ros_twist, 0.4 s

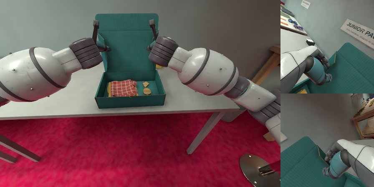R 862 -130 274, 82 41 -40, 45 -89 2, 27, tips 21 34 153, 30 81 155, 6 82 155. L 869 131 275, 79 -47 -40, -51 -86 -2, 27, tips 21 -34 153, 30 -82 154, 6 -82 154. Base. Head -5 42. Camera 247 -7 491, 74 -7 -67, -9 -100 0

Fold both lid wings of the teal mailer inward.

right_twist: {linear: {x: -0.024, y: -0.054, z: 0.000}, angular: {x: 0.00, y: 0.00, z: -0.08}}
right_gripper: {position: 0.027}
right_thumb: {thumb_x: 0.000, thumb_y: 0.000, thumb_z: 0.000}
right_index: {index_x: 0.000, index_y: 0.000, index_z: 0.000}
right_middle: {middle_x: 0.000, middle_y: 0.000, middle_z: 0.000}
left_twist: {linear: {x: -0.020, y: 0.055, z: -0.001}, angular: {x: 0.00, y: 0.00, z: 0.08}}
left_gripper: {position: 0.027}
left_thumb: {thumb_x: 0.000, thumb_y: 0.000, thumb_z: 0.000}
left_index: {index_x: -0.003, index_y: -0.002, index_z: 0.000}
left_middle: {middle_x: 0.000, middle_y: 0.000, middle_z: 0.000}
cmd_vel: {linear: {x: 0.000, y: 0.000}, angular: {z: 0.000}}
head: {pan: 0.00, tilt: 0.00}
